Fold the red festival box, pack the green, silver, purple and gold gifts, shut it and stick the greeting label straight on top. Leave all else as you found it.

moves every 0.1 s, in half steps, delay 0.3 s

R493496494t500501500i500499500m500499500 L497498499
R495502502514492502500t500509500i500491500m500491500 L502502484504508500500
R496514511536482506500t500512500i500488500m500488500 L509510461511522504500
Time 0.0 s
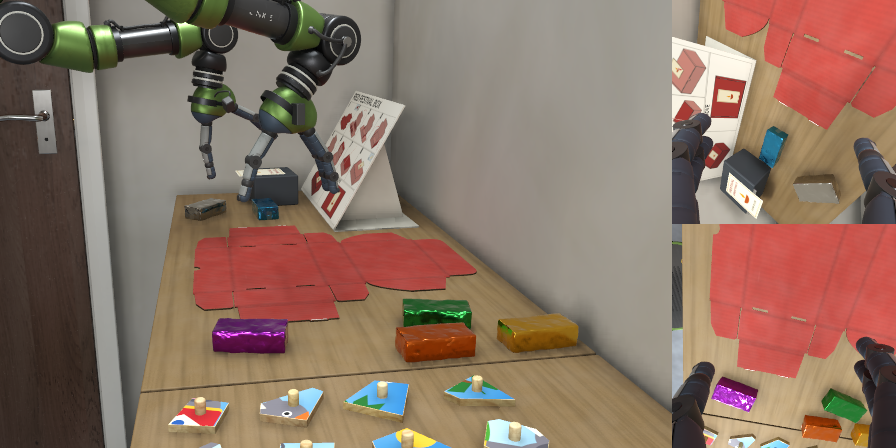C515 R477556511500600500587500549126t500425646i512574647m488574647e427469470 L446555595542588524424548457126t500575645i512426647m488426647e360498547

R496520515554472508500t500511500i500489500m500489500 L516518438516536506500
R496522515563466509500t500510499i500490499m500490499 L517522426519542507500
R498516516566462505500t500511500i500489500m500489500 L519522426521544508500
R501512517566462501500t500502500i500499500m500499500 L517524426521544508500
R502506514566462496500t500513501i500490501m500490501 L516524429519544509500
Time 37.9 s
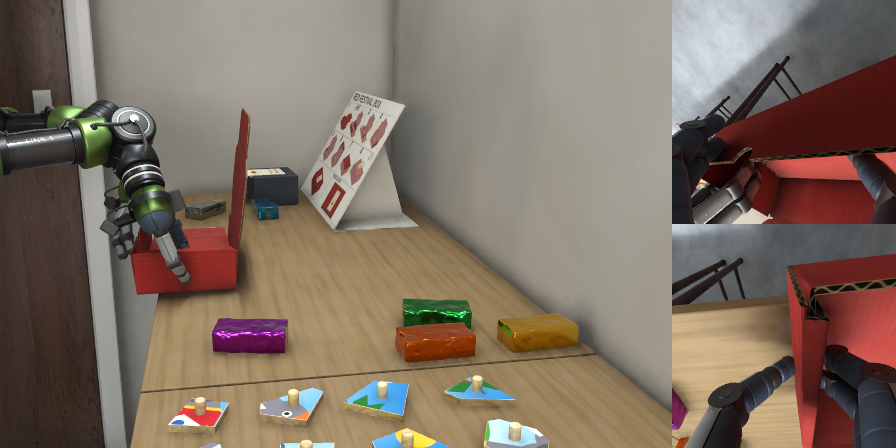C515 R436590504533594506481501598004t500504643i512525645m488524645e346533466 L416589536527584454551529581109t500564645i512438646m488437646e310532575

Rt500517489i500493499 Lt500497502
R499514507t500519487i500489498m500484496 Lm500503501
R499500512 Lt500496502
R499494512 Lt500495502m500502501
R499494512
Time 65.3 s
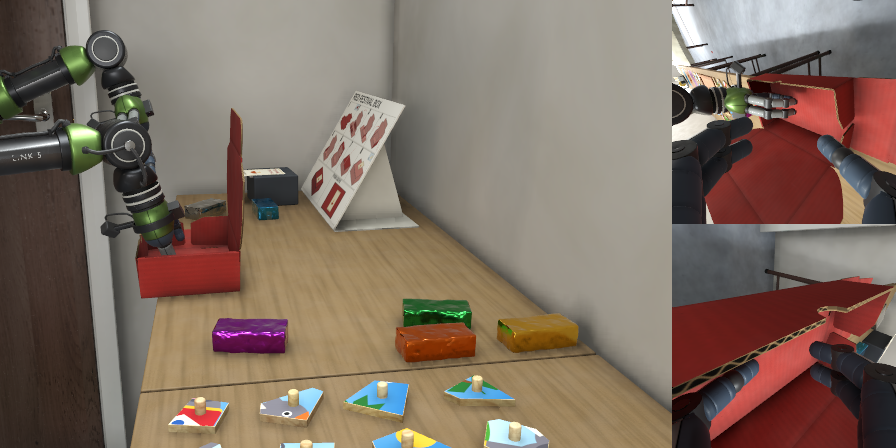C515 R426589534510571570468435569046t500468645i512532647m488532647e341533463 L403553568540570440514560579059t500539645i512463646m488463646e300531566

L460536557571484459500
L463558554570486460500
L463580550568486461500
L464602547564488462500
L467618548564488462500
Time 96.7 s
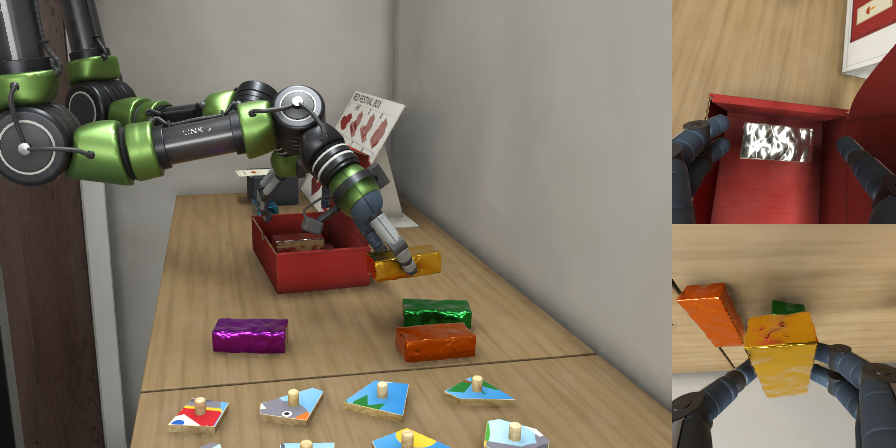C515 R515573478555582515474500596041t500470645i512529646m488529647e398533473 L475574564499589546595486529099t500558646i512442646m488442646e385532573

R405496626504498489500 L490470586416492474500t500488500i500513500m500512500
R419500636505498491500 L516450585418492473500t500488500i500512500m500512500
R433504644505498491500 L545428585420492474500t500488500i500512500m500512500
R447508651503498492500 L568412583425492475500t500488500i500512500m500512500
R462510658503498492500 L586398584428494476500t500488500i500512500m500512500
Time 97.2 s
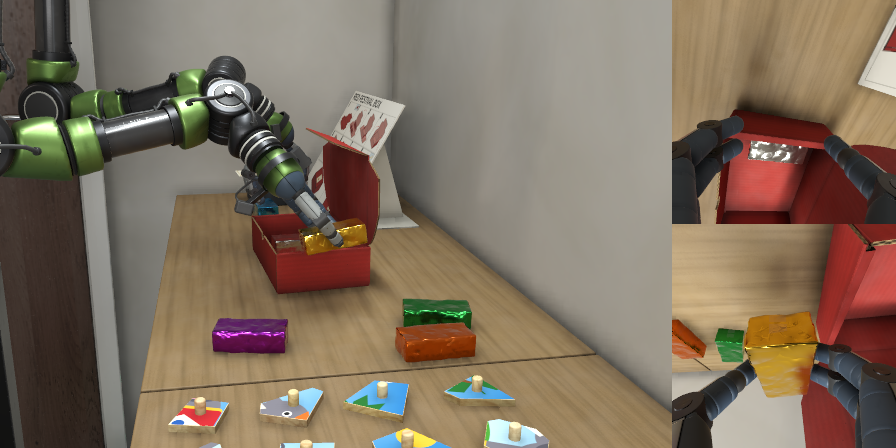C515 R492570501561578516473501596041t500470645i512529646m488529647e380532465 L468571579517598494590487543072t500545646i512457646m488456646e359532582

R472516653 L589396581433494478500t500492500i500507500m500508500
R487536613498498510500 L564422559453498484500t500496499i500503500m500503500
R500562564494498525500 L532456532474498492500t500497500i500503500m500503500
R506580524493500534500 L507484506t500498500i500501500m500501500
R506584504492500532500 Lt500495499i500504499m500504499
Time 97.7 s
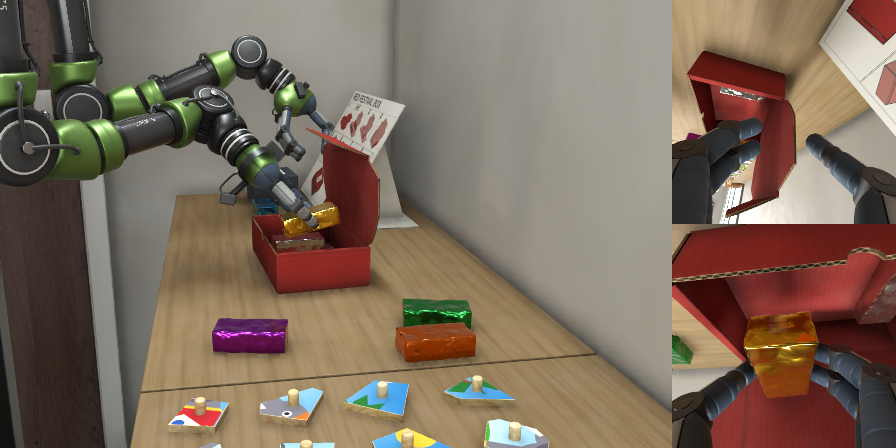C515 R483572532565574518473501596041t500470645i512529646m488529647e389533468 L484552595534578447586498551040t500529646i512472646m488472647e372533581

R502576499495500522500 Lt500499500i500501500m500501500
R501564497t500506499i500495499m500495499 Lt500496499i500503499m500503499
R499540498t500502500i500498500m500498500 Lt500500501i500501501m500502501
Rt500499500i500501500m500501500 Lt500498500i500501500m500501500
R497504499t500498500i500502500m500502500 Lt500501501i500501501m500501501
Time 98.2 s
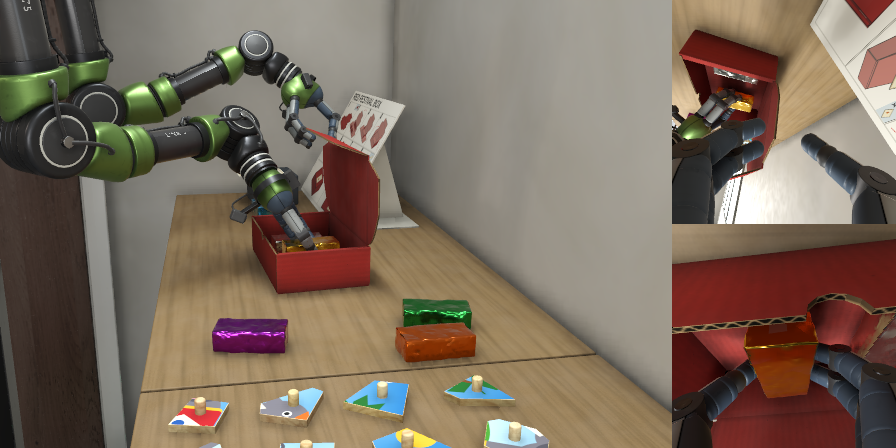C515 R483589538549586514472500596041t500470645i512529647m488529647e398533479 L486548597536573442585500552033t500525645i512475646m488474646e378533584

Rt500497500i500504500m500503500 Lt500501500
Rt500496500i500505500m500504500
Rt500494500i500507500m500506500
Ri500508500
Rt500497500i500507500
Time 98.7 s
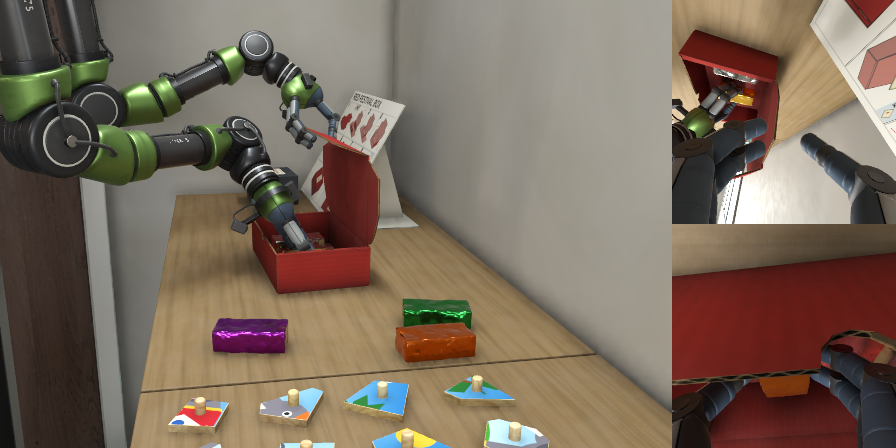C515 R483593538548586514472500596048t500467645i512532646m488532647e398532479 L486548597536573442585500552031t500525645i512476647m488476647e378533584

hold
Ri500504500
hold
R499492498
R499448498501500497500i500500501
R498402496502498495500i500498501
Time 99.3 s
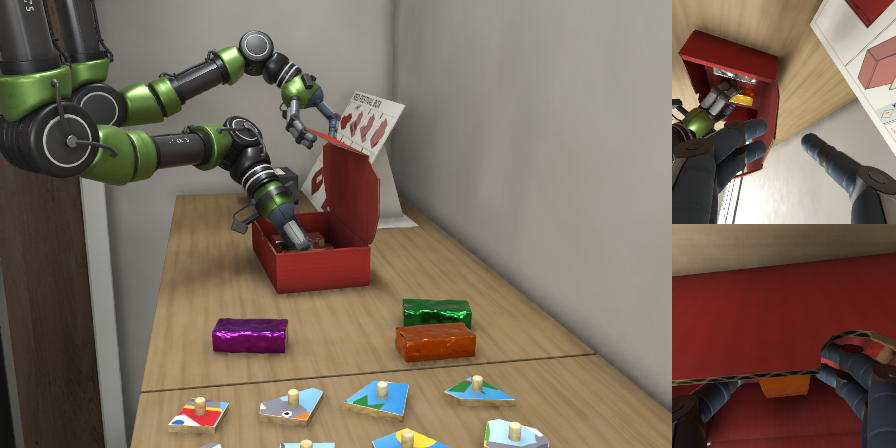C515 R483593538548586514472500596058t500462645i512540646m488536647e398532479 L486548597536573442585500552032t500525645i512476647m488476647e378533584

R499374483506494484500i500497500
R502380460507488477500i500497500
R517418416502476495500
R534456375494462520500t500495500i500503500m500505500
R549484346486450542500t500487501i500512500m500513500
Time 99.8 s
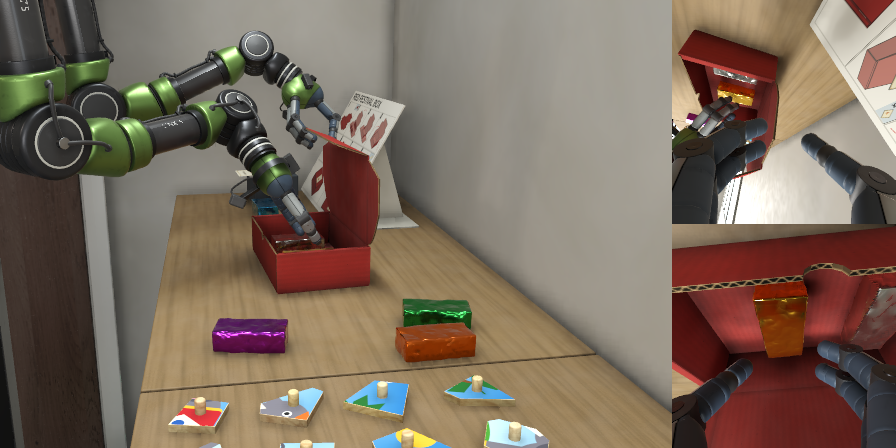C515 R483578537552584516470500596058t500462645i512539647m488536647e397533477 L486548598536573442585500552032t500525645i512476647m488476647e378533584

R558494338485444549500t500479501i500520500m500521500
R568500340485436544500t500477500i500524500m500524500
R577502345486428537500t500482499i500518499m500518499
R584504357486422526500
R596506371484418514500
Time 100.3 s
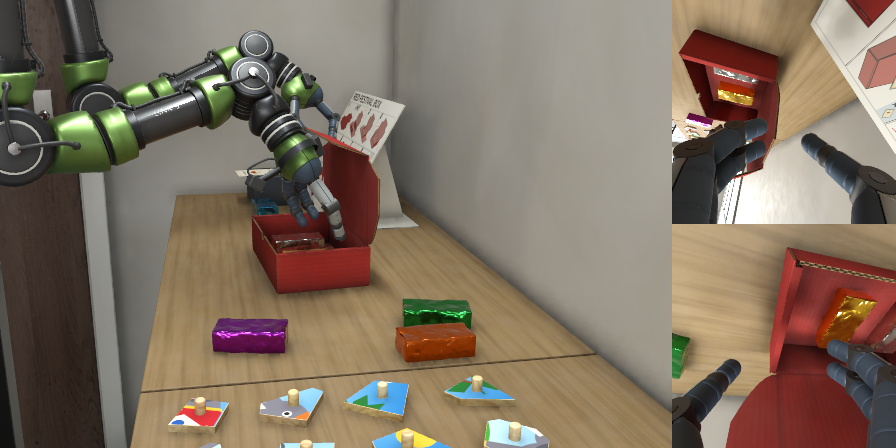C515 R491570510528593525443495582088t500447646i512552647m488552647e390533470 L486548597536573442585500552032t500525645i512476647m488476647e378533584

R606510395485420500500i500502500m500502500 L497498499
R619514422484426490500
R632518458486444484500
R637518488488460483500
R603514504
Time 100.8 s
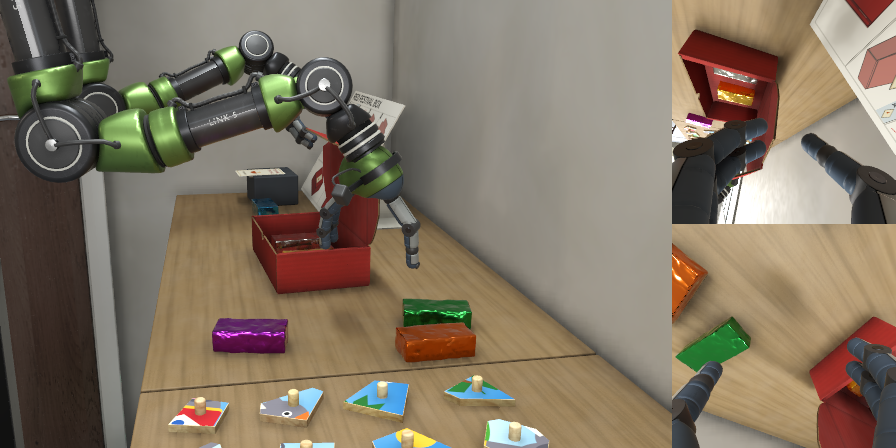C515 R513572481499598522407491535116t500433645i512566647m488566646e411531472 L486548597536573442585500552032t500525645i512476647m488476647e378533584

R556508508
R516502506
hold
hold
hold
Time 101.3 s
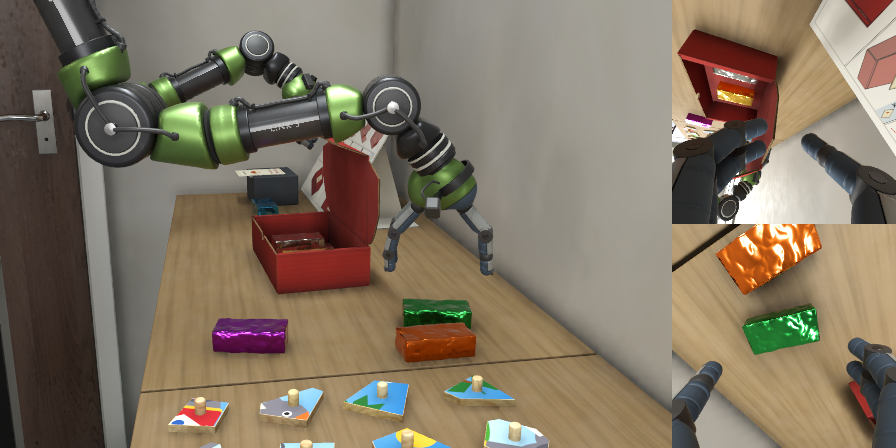C515 R532575480502598517402499519116t500433645i512566647m488566647e427527472 L487548597535573442585500552032t500525645i512476647m488476647e378533584

hold
hold
R501500502 L502500499
hold
hold
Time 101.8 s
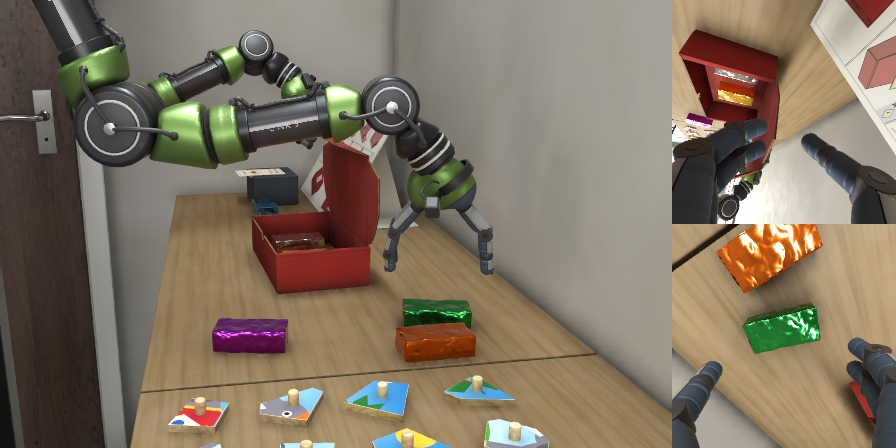C515 R532575480503598517402500519116t500433645i512566647m488566647e427527472 L486548597536573442585500552032t500525645i512476647m488476647e378533584

hold
R496530495
R494562492
R491578491
R495572494
R497560497
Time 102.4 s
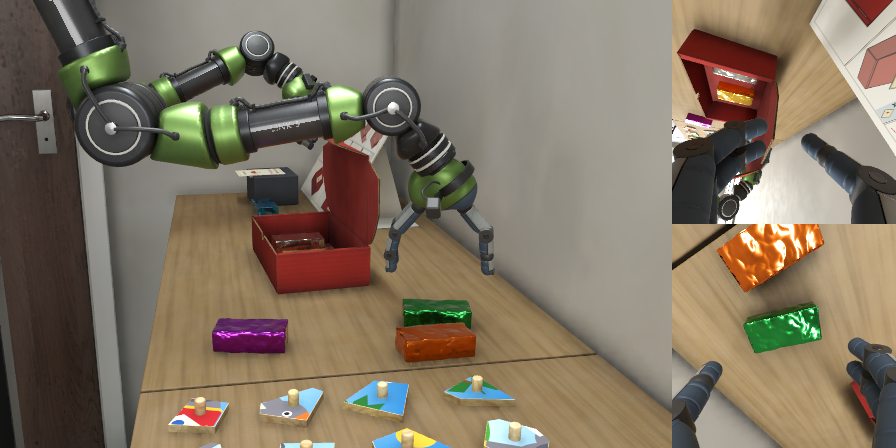C515 R532578480503598517402500519116t500433645i512566647m488566647e426527472 L487548597536573442585500552032t500525645i512476647m488476647e378533584

R497552499t500505500i500496500m500496500
R497534499t500513500i500488500m500488500
Ri500488500m500488500
Rt500512500i500488500m500488500
R498500501t500501500i500499500m500499500
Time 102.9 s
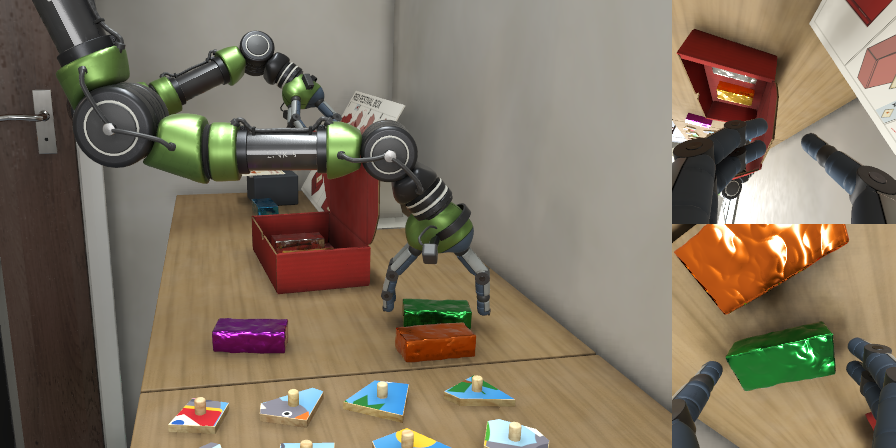C515 R532591479503598517402499519114t500434645i512566647m488565647e426527472 L487548597536573442585500552032t500525645i512476647m488476647e378533584

Rt500503501i500500501m500498501
Rt500507501i500498501m500495501
Rt500508501i500496501m500493501
Rt500509500i500494500m500491500
Ri500494500m500490500
R497496499t500508500i500494500
R497486499t500508500m500490501
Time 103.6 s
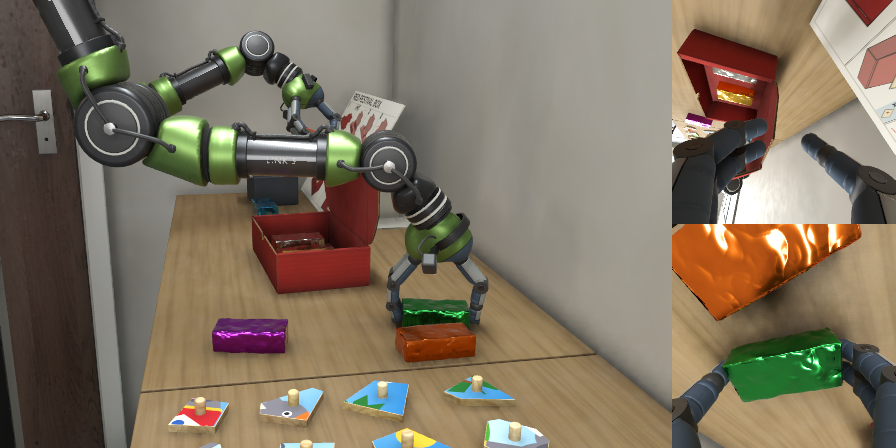C515 R532593479503598517402500519089t500447646i512552647m488555647e427527472 L487548597536573442585500552032t500525645i512476647m488476647e378533584

R497468499m500491501
R500438500
R500416500
R498428501
hold
R497486499
hold
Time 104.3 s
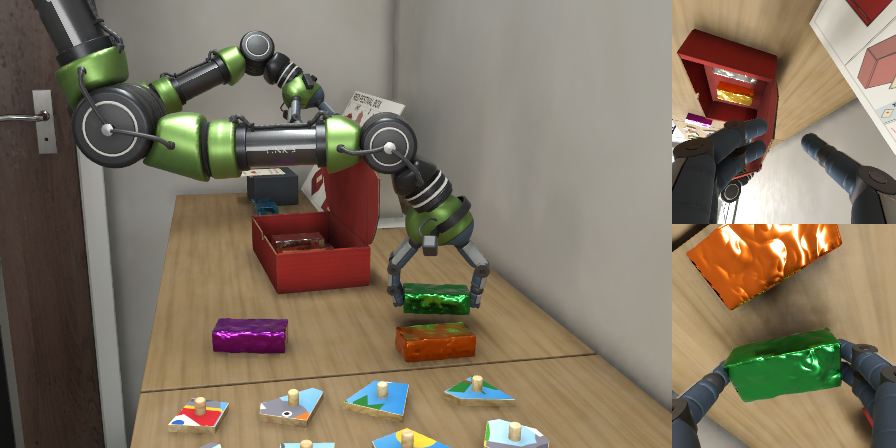C515 R532583479503598517402500519089t500447645i512552647m488555647e426527472 L487548597536573442585500552032t500525645i512476647m488476647e378533584

hold
hold
hold
R497496499
hold
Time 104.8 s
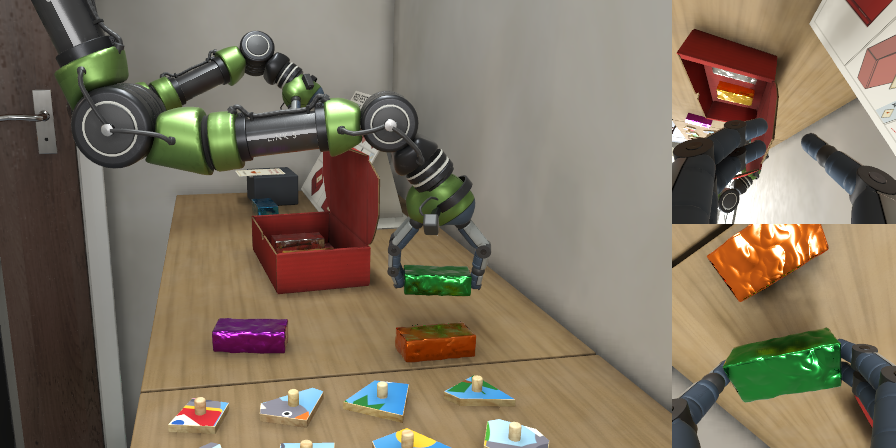C515 R532580479503598517402500519089t500447645i512552647m488555647e426527472 L487548597536573442585500552032t500525645i512476647m488476647e378533584

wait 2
R453468508502496495500
R407438518505492491500
R369416526508488488500
R359408533508486488500
R362418545508484488500
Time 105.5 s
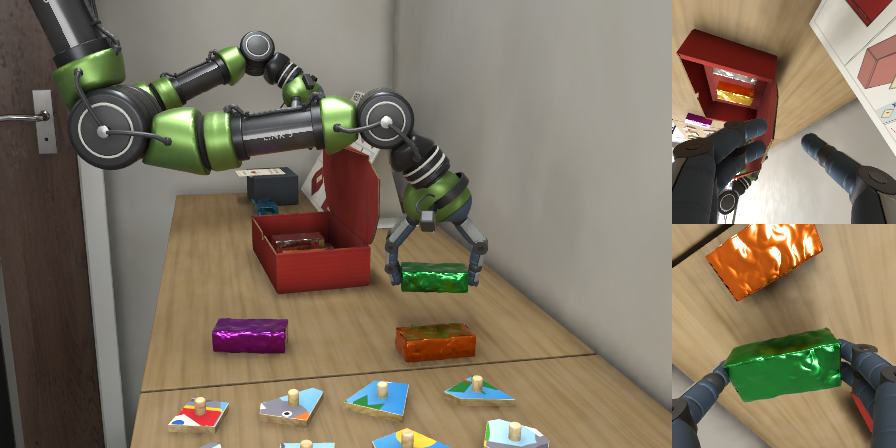C515 R529578479504598518402501518089t500447645i512552647m488555647e424527472 L487548597535573442585500552032t500525645i512476647m488476647e378533584

R368432562505480487500
R379456583502474486500
R393478603501472482500
R418510620500474485500
R443538631499478487500
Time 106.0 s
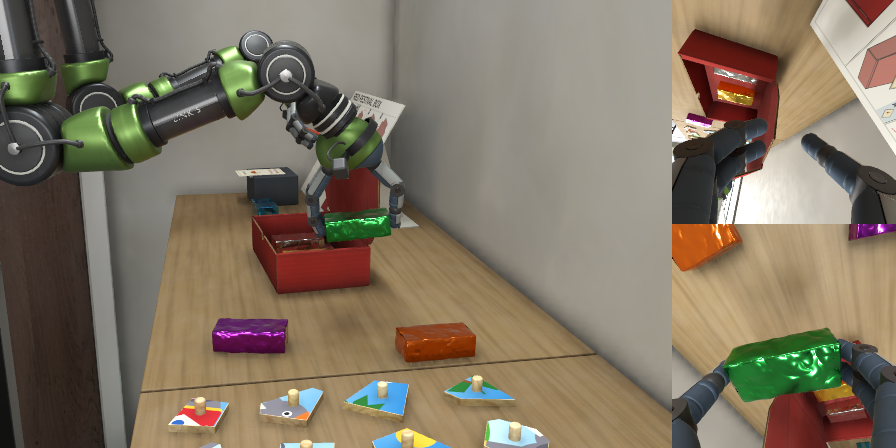C515 R501561489512597523401510507089t500447645i512552647m488555647e396533472 L487548597536573442585500552032t500525645i512476647m488476647e378533584

R468562637498480490500
R484576635497484493500
R499584599495488509500
R508588556493494523500
R511590519491498533500
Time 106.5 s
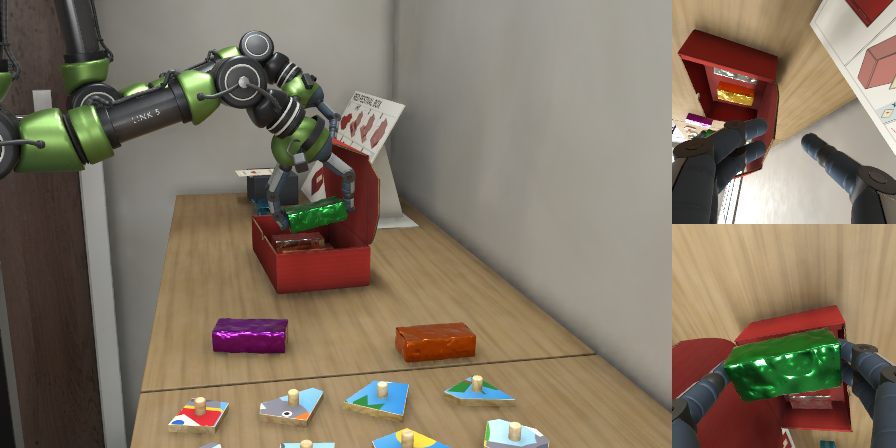C515 R487568517518596523403521489089t500447645i512552647m488555647e382532467 L487548597536573442585500552032t500525645i512476647m488476647e378533584

R509588505492500530500
R504578500495500522500
R502564499t500506500i500496500m500493500
R499540498t500502500i500499500m500498500
R497520499t500499500i500501500m500501500
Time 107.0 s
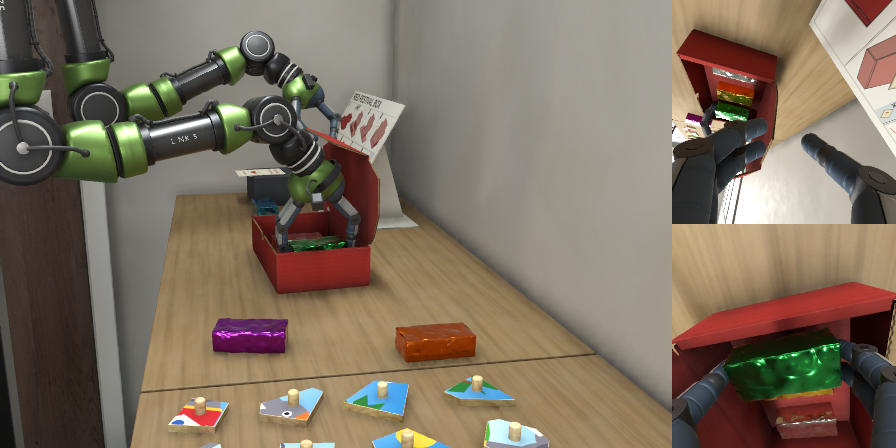C515 R488587525499598518401502485089t500447645i512552647m488555647e394533473 L487548597536573442585500552032t500525645i512476647m488476647e378533584

Rt500498500i500502500m500502500
R497500499500500500500t500497500i500503500m500503500
Rt500497500i500503500m500503500
hold
Rt500497500m500499500
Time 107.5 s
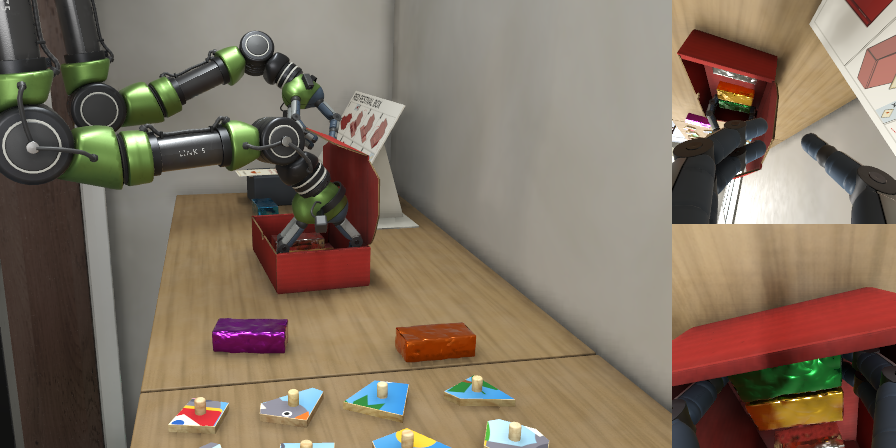C515 R488593525498598517401500485093t500445645i512554647m488557646e395533473 L487548597536573442585500552032t500525645i512476647m488476647e378533584

Rt500498500i500501500m500499500
hold
R499490498i500501499
R499450498501500497500
R497402497501500493500
R490370487502502479500i500501500
R481364471500502467500
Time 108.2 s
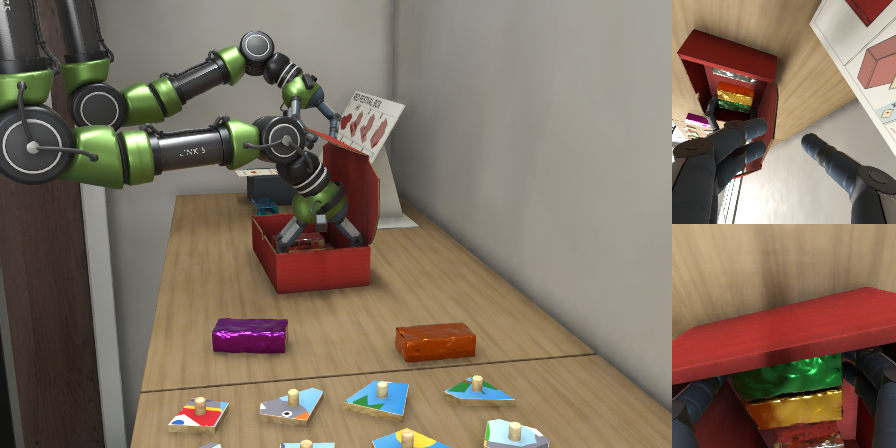C515 R488591524498598517401500485099t500441645i512557647m488558646e395533473 L487548597536573442585500552032t500525645i512476647m488476647e378533584

R470382434489506470500
R462402401472510482500t500496500i500504500m500503500
R458430372458514495500t500492500i500508500m500508500
R456452360452518500500t500492500i500508500
R455480351449518503500
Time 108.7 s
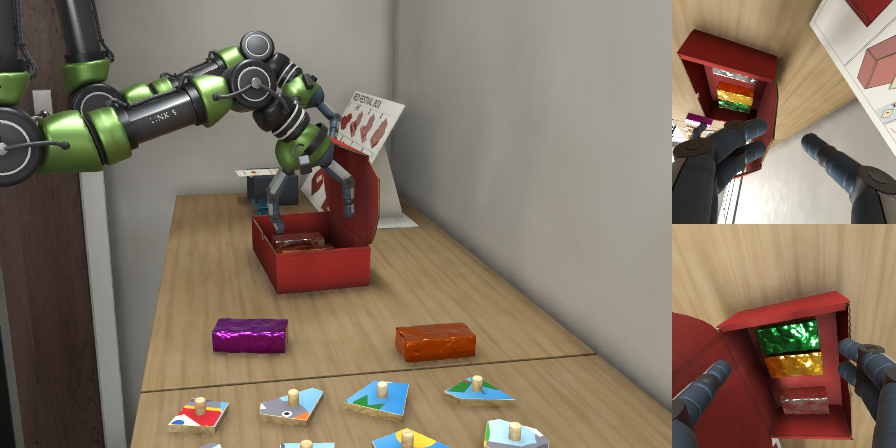C515 R485565516515598512402516487100t500441645i512558647m488558647e385533468 L487548597536573442585500552032t500525645i512476647m488476647e378533584

R454506350449520503500
R453536352449518503500
R454558359451518503500
R456578364451516503500
R461584375455514503500
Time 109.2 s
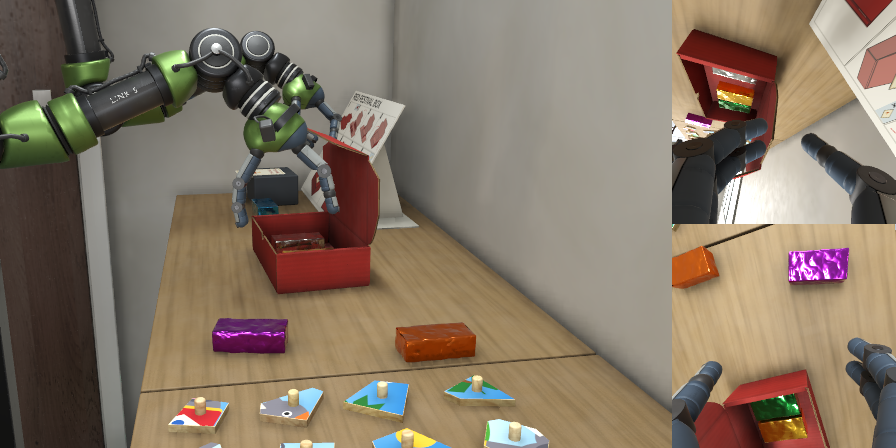C515 R477561488514597480401513494116t500433645i512566647m488565647e377531465 L487548597536573442585500552032t500525645i512476647m488476647e378533584

R471566412468510501500
R483536453
hold
hold
hold
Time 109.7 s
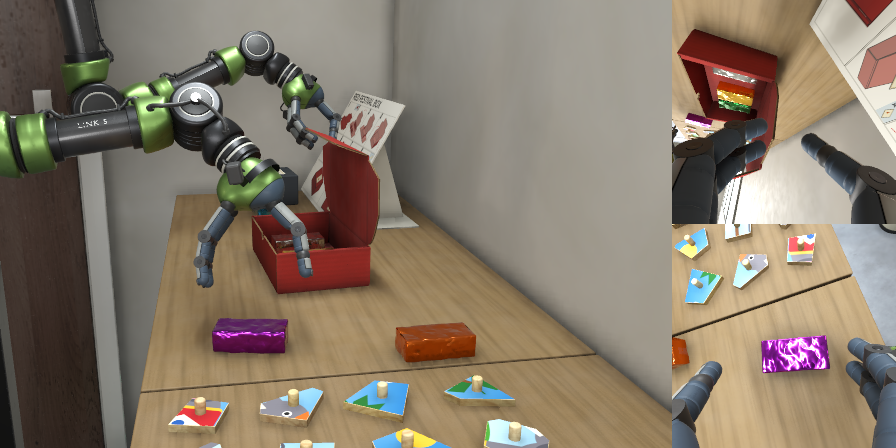C515 R469575463508587452401510501116t500433645i512566647m488566647e365528463 L487548597536573442585500552032t500525645i512476647m488476647e378533584

hold
R498524495514510507500
R498548490525520513500
R497566488531524515500
R496568491525520513500
R498568495517512508500
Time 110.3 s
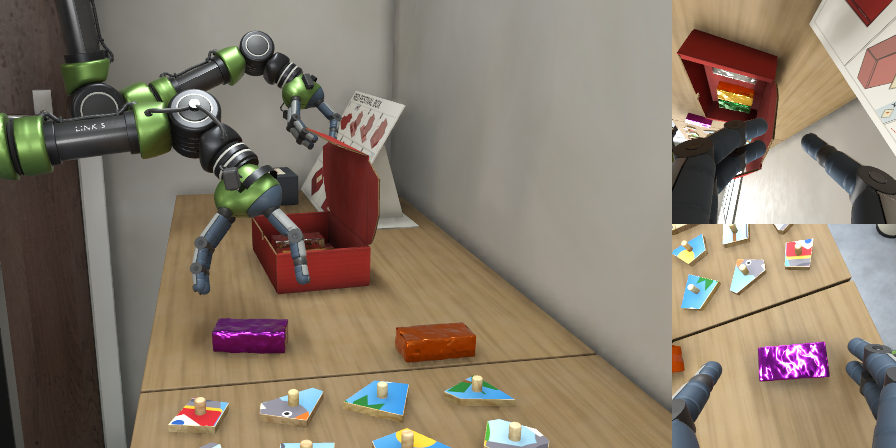C515 R468577461505588453400508504116t500433645i512566647m488566647e366529464 L487548597536573442585500552032t500525645i512476647m488476647e378533584

R497562497t500505500i500496500m500496500
R497544499t500513500i500488500m500488500
Ri500488500m500488500
Rt500512500i500488500m500488500
Rt500503500i500498500m500498500
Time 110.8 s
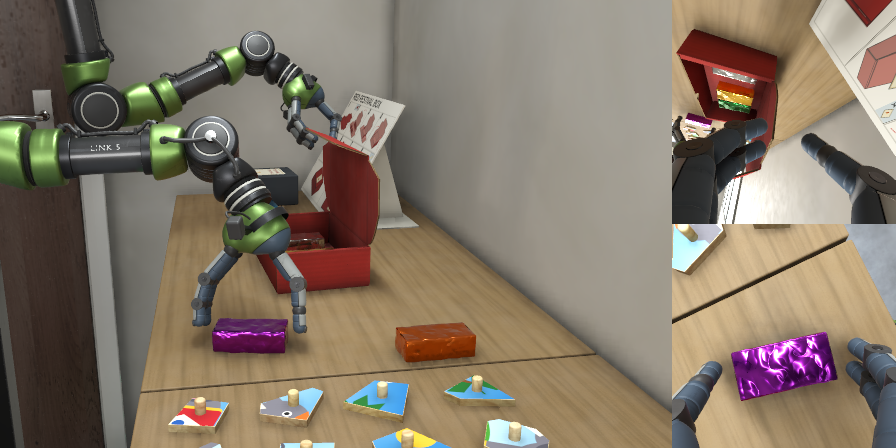C515 R468591460494594466401500516114t500434645i512565647m488565647e369530468 L487548597536573442585500552032t500525645i512476647m488476647e378533584

Rt500505501i500498501m500496501
Rt500508501i500497501m500493501
Ri500495501
Rt500509500i500493500m500490500
Rt500509500
R497498499
R497486499
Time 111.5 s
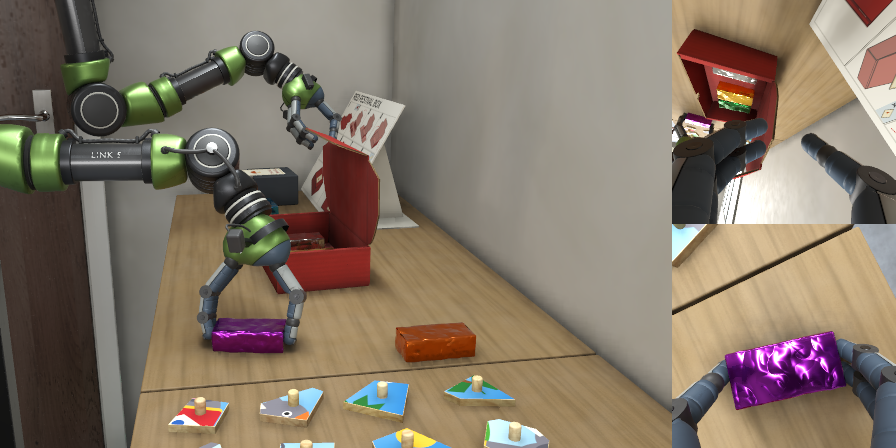C515 R468593460494594466401500516089t500447645i512551647m488554646e369530468 L487548597536573442585500552032t500525645i512476647m488476647e378533584

R498468501m500491501
R500438500
R500418500
R499430498
R497460499
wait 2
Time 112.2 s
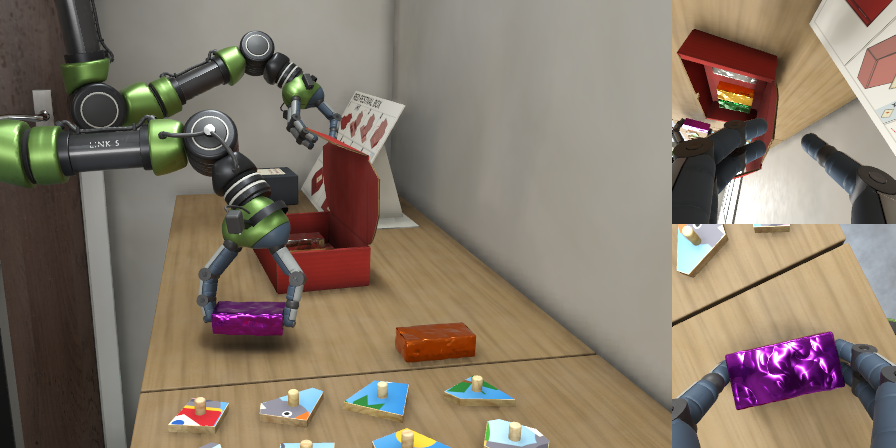C515 R468585460495594466401500516088t500447645i512551647m488554647e368530468 L487548597536573442585500552032t500525645i512476647m488476647e378533584

hold
R504484549500496496500
R511468596500492491500
R515458636501486488500
R516458647502486486500
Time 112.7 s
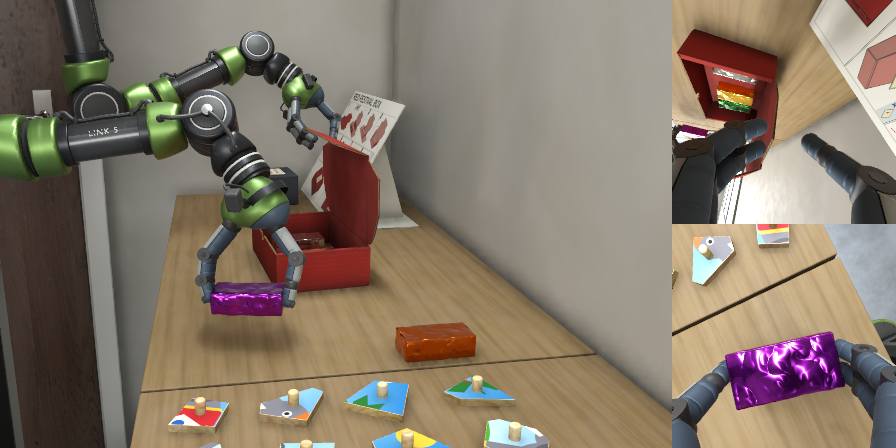C515 R468580460494594466401500516088t500447645i512551647m488554647e368530468 L487548597536573442585500552032t500525645i512476647m488476647e378533584

R514464652503486488500
R514470654503486488500
R514476654503486488500
R514480654502484486500
R514488654504484485500
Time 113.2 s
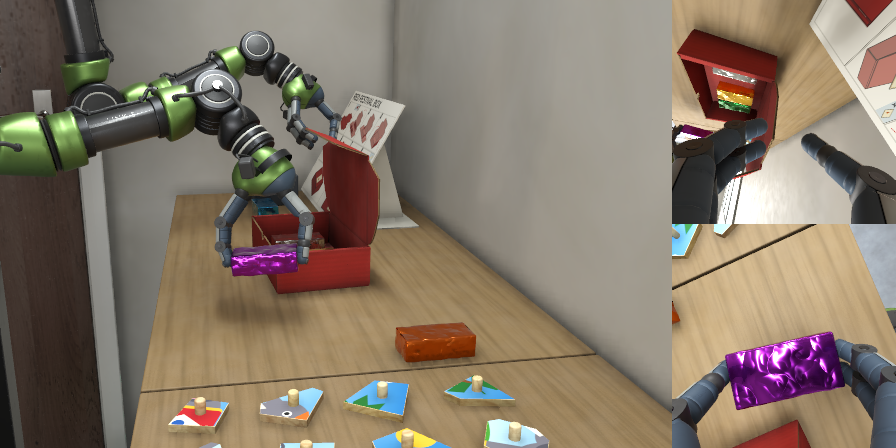C515 R471573485505594466401508508088t500447645i512551647m488554647e376531463 L487548597536573442585500552032t500525645i512476647m488476647e378533584

R514492654505484487500
R514500654505486487500
R514504654503486488500
R514510654503484488500
R516518647502484490500
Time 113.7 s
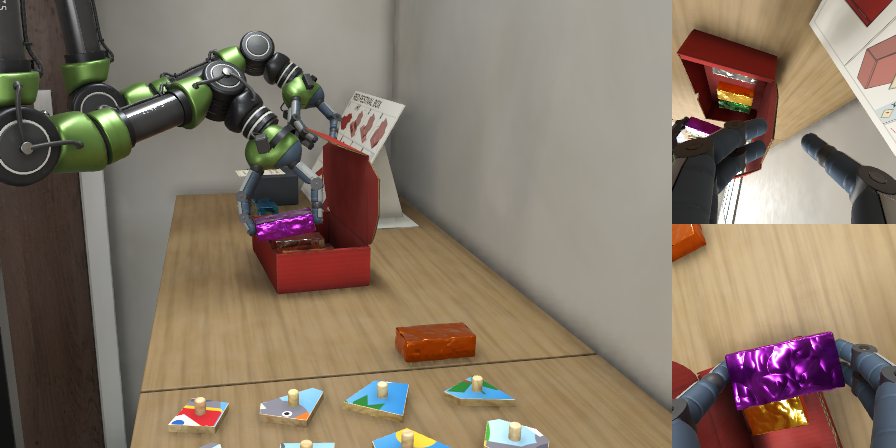C515 R475570518518593469402518497088t500447645i512551647m488554647e391533470 L487548597536573442585500552032t500525645i512476647m488476647e378533584

R516542604498488505500
R515566557495494524500
R513582518490498537500
R510586502491500539500
R505578498493500529500
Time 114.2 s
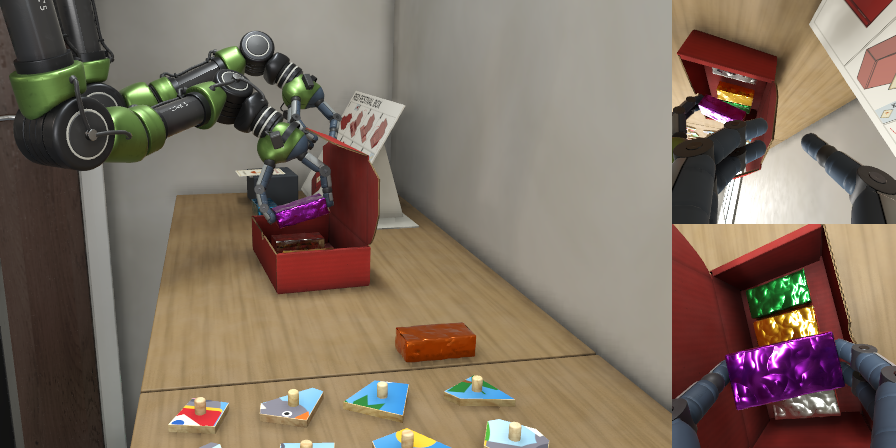C515 R479575550526592471404522486088t500447645i512551647m488554647e404530491 L487548598536573442585500552032t500525645i512476647m488476647e378533584

R501564497497500517500t500507500i500496500m500493500
R498540496499500507500t500502500i500499500m500498500
Rt500499500i500501500m500501500
Rt500498500i500502500m500502500
Rt500497500i500503500m500503500
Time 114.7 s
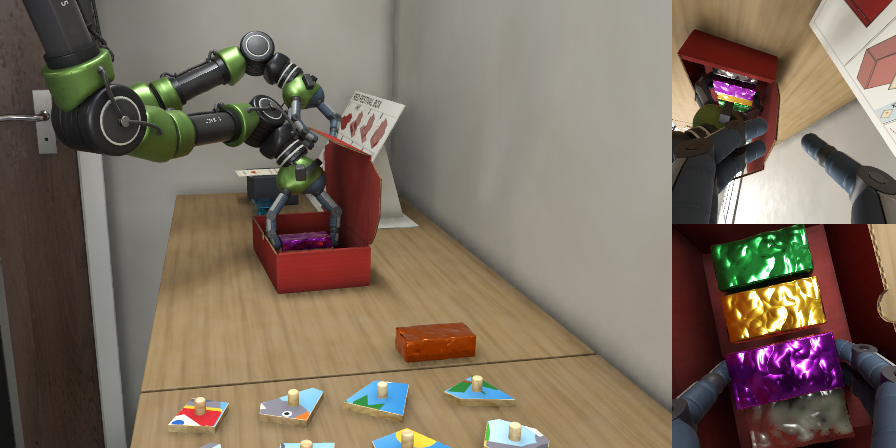C515 R481590551506594466401501485088t500447645i512551647m488554647e410528497 L487548598536573442585500552032t500525645i512476647m488476647e378533584

Rt500497500i500504500m500503500
Rt500497500i500503500
Rm500500501
Rt500498500m500499500
Rm500499500
R499490498501500497500
R497450499503500488500
R496404495507500477500
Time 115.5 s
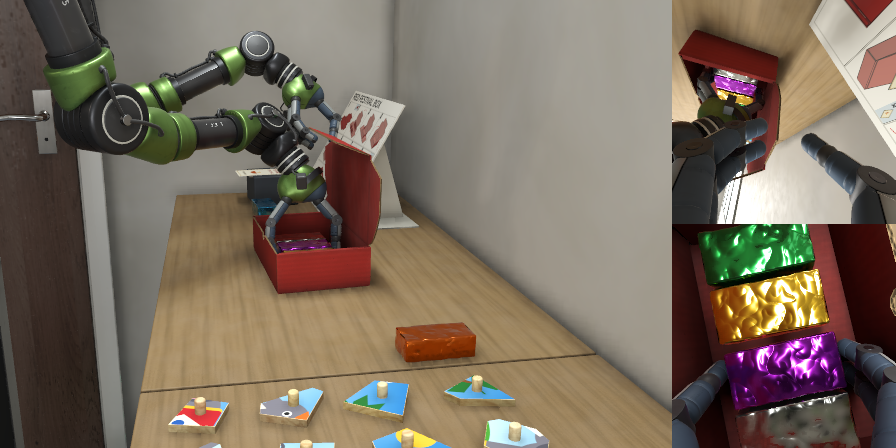C515 R481593551505594466401500485098t500442645i512556647m488557647e411528497 L487548598536573442585500552032t500525645i512476647m488476647e378533584

R493378484516500467500t500501500
R492382462520502462500t500499500
R495426417531502475500t500500501i500501500
R505470375539502493500t500505500i500497500m500496500
R513504343545500508500t500512500i500489500m500488500
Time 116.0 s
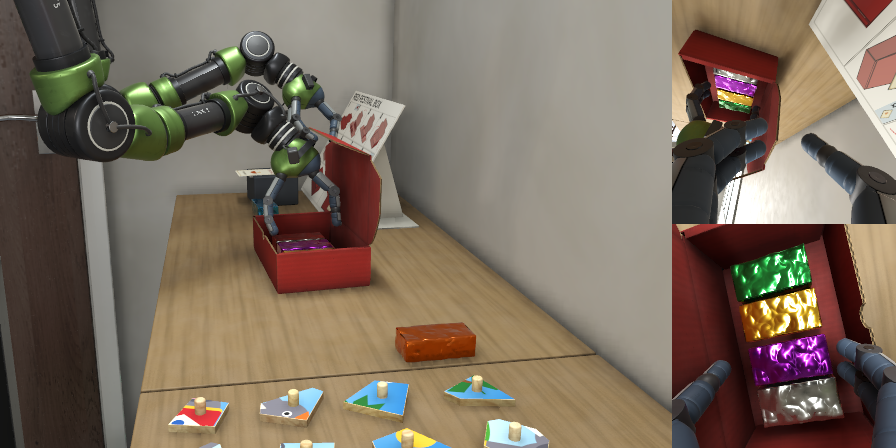C515 R480576549520594473402517486098t500441645i512556647m488557647e404531490 L487548598536573442585500552032t500525645i512476647m488476647e378533584

R517510334550500513500m500488500
R526500343555502515500t500512500i500489500m500488500
R540486359560506517500t500512500i500489500m500488500
R558468380567508518500t500512500i500489500m500488500
R577452397571508521500t500512500i500488500m500488500
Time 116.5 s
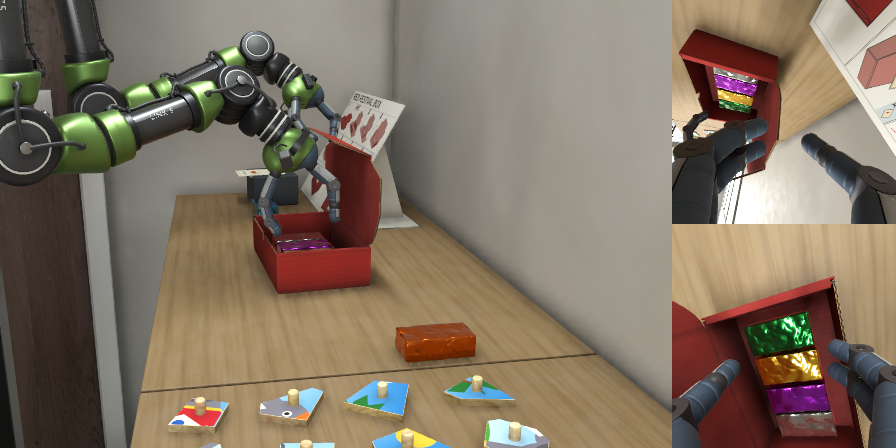C515 R483573524519598500402519492078t500451646i512547647m488547647e390533470 L487548597536573442585500552032t500525645i512476647m488476647e378533584

R593430425570504519500t500512500i500488500m500488500
R605414450565500517500t500511500i500488500m500489500
R613400478556494512500t500503499i500497499m500497499
R613394493548488509500t500502500i500497500m500498500
R583418500530488504500t500502500i500498500m500498500
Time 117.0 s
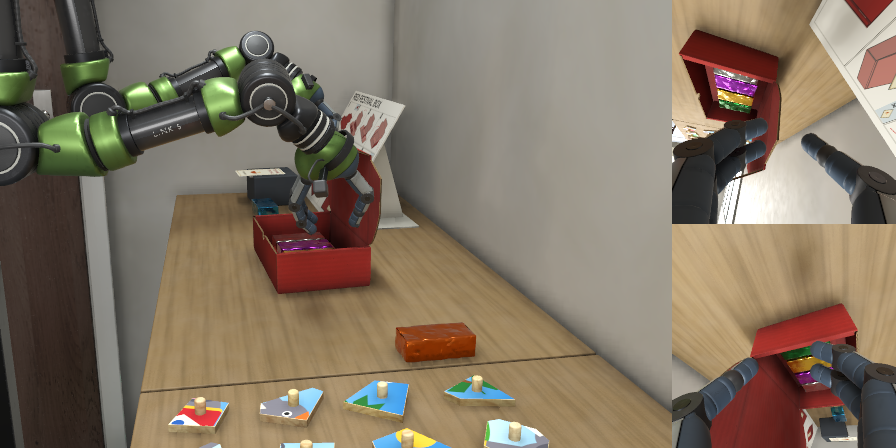C515 R499563502505586550400504503041t500471646i512529647m488528647e394533472 L487548598536573442585500552032t500525645i512476647m488476647e378533584

R544452500516492502500t500506499i500495499m500495499
Rt500501500i500499500m500499500
Rt500504499i500497499m500497499
Rt500499501i500499501m500500501
Rt500502500i500498500m500499500
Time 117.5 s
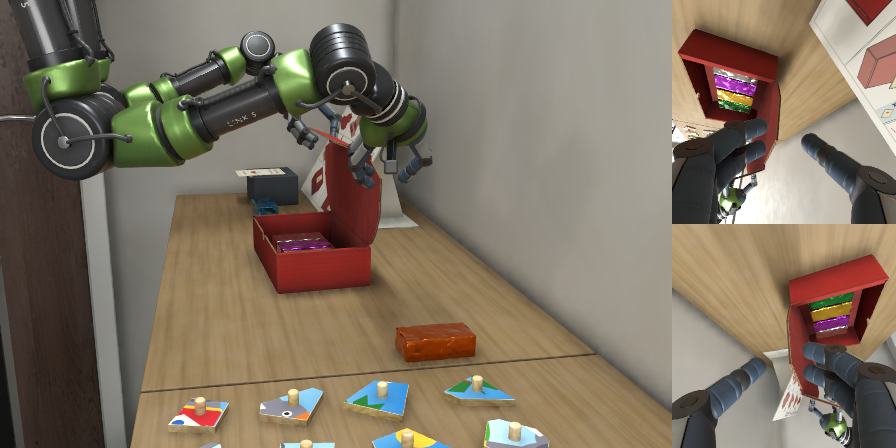C515 R515548501498573568400500497032t500475645i512525646m488524646e414530470 L487548597535573442585500552032t500525645i512476647m488476647e378533584

Rt500499501i500500501m500500501
Rt500499500
R499500503i500501500
R499500503
hold
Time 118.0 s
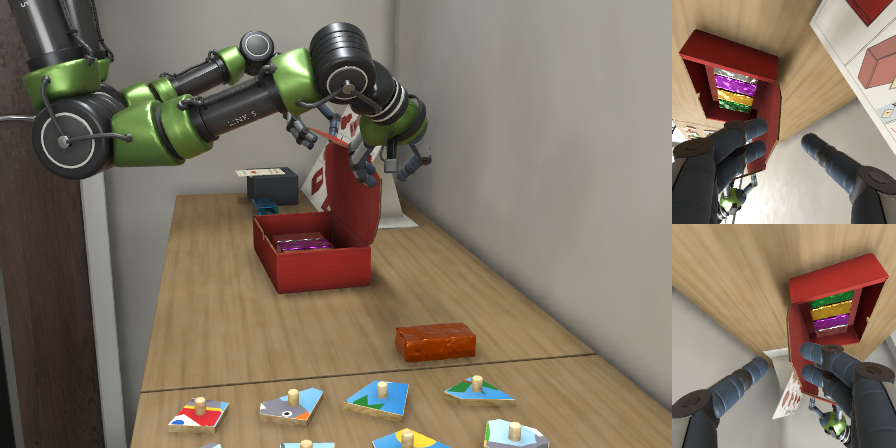C515 R515548501498573568400500497030t500476646i512524647m488524647e415530470 L487548597536573442585500552032t500525645i512476647m488476647e378533584

hold
hold
R493522519 L506520480
R489544538499502503500 L513542461499502503500
R483562556 L518560443
R484560558499502503500t500504500i500495500m500495500 L518562443499500503500t500496500i500505500m500505500
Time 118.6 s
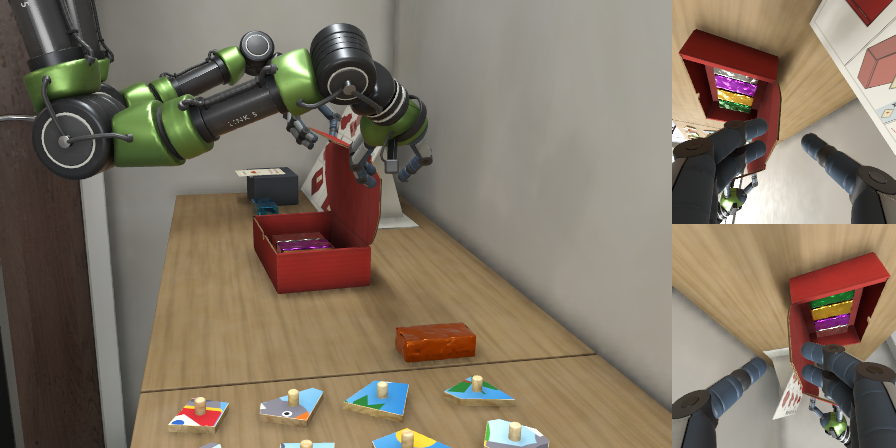C515 R515549502499573568400501497032t500475645i512524647m488524647e414530470 L487549597536573442585500552032t500525645i512476647m488476647e378533584

R488544541t500505500m500494500 L514544458t500495500i500506500m500506500
R492522521i500495500m500494500 L505524478i500506500m500506500
Rt500505500i500495500m500494500 L501506493500500500500t500495500i500506500m500506500
Rt500505500i500495500m500494500 Lt500495500i500506500m500506500
Rt500505500i500495500m500494500 Lt500495500i500506500m500506500
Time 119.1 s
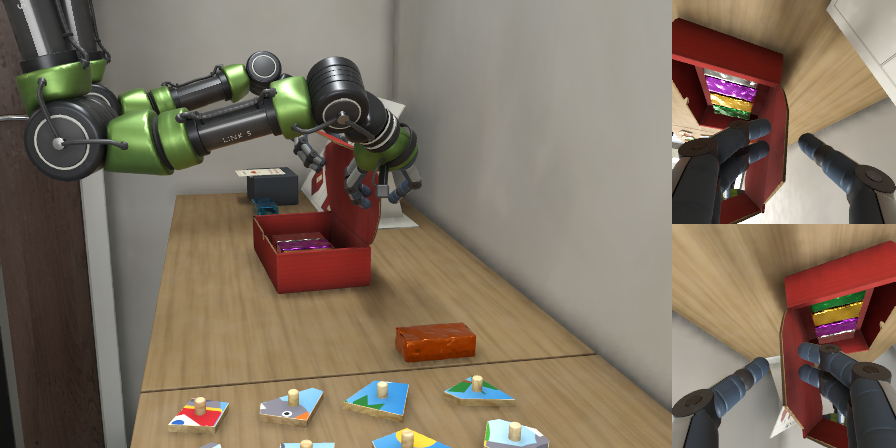C515 R512559511498574568400499498024t500478645i512520647m488519647e411531472 L491559587534573441586502551024t500521645i512481647m488480647e376533582

Rt500505500i500494500m500494500 Lt500495500i500506499m500506499
Rt500505500i500495500m500494500 Lt500495500i500506499m500506499
Rt500505500i500494500m500493499 Lt500495500i500506500m500506500
Rt500505500i500494500m500493499 Lt500495500m500503500
Rt500505500i500494500m500499499 Lt500495500i500505500m500499500
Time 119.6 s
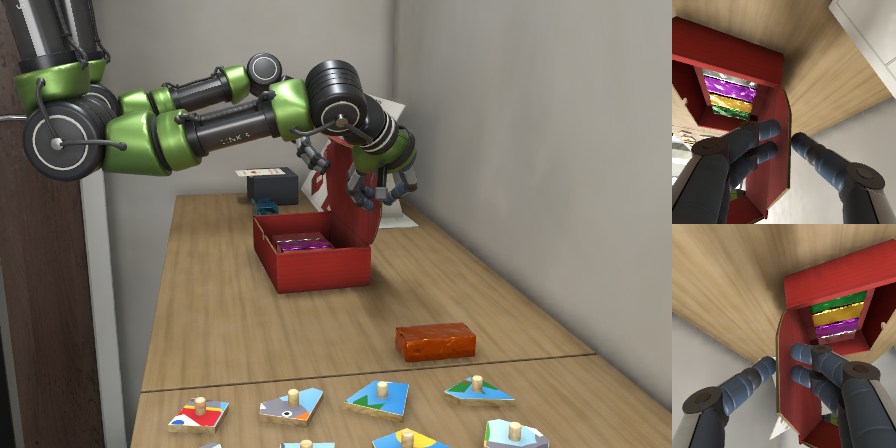C515 R512560512498573568400499498010t500485645i512513647m488512647e410531472 L491560587534573441586502551009t500514645i512489647m488488647e376533582

Rt500501500i500499500m500498499 Lt500496498i500502499m500505498
Rt500508496i500495497m500491496 Lt500489494i500508496m500512495
Rt500514492i500490494m500484493 Lt500483490i500513493m500518492
R497498499500502500500t500519489i500485492m500480490 L496498500500496500500t500482490i500514492m500518491
R490498498500518500500i500487493m500481491 L489498496500482500500t500482490i500515492m500518491
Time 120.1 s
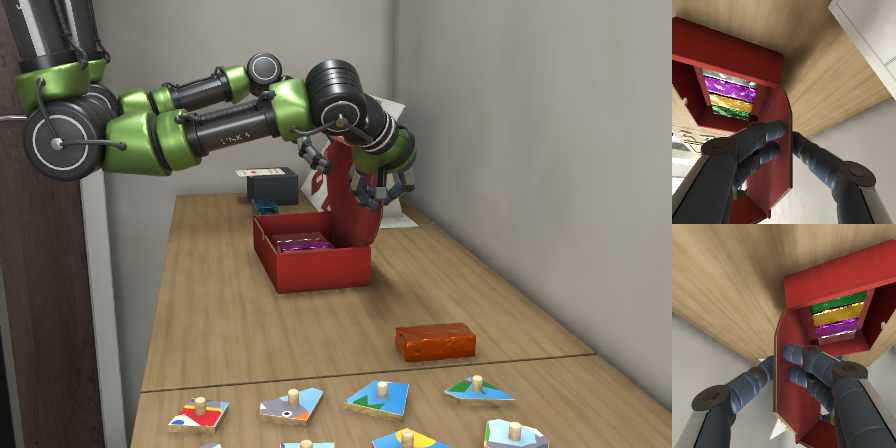C515 R512560512498573568400499498001t500490646i512507647m488509647e410531472 L491560587534573441586502551000t500509645i512494646m488491647e376533582

R479498498498538501500 L481498491501462502500
R466498498498562501500i500487494 L470498483503440501500i500514493m500517492
R455498503498578501500 L462500475503422501500
R448500510501586497500 L462500464503414497500
R446500518501588493500 L465502457503412492500
